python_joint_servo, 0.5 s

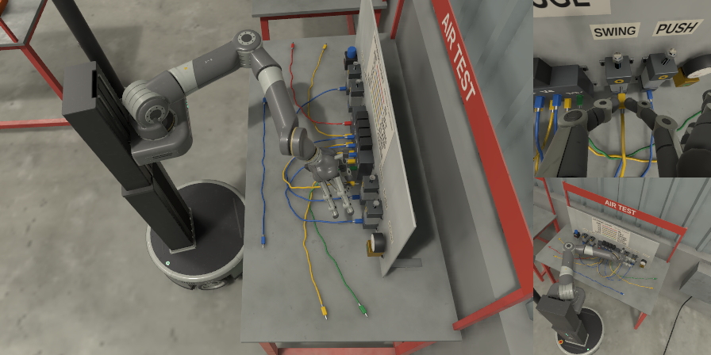R joints -26 88 -85 113 104 84 -8, 653 -322 174, 60 -23 -76, -36 -93 0, 6, tips 0 -16 175, 30 126 155, 0 13 178, -30 125 157. Torso joints 874. Base. Camera 342 -923 1368, 3 50 -87, 97 -21 -8
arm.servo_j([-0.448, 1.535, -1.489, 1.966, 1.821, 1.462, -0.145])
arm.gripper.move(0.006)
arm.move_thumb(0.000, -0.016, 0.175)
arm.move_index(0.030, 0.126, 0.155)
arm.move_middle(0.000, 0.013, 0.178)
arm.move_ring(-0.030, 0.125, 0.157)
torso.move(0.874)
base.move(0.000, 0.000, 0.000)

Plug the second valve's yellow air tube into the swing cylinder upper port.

arm.servo_j([-0.437, 1.546, -1.473, 1.949, 1.843, 1.459, -0.163])
arm.gripper.move(0.000)
arm.move_thumb(0.000, 0.014, 0.159)
arm.move_middle(0.000, -0.032, 0.148)
arm.move_ring(-0.030, 0.128, 0.153)
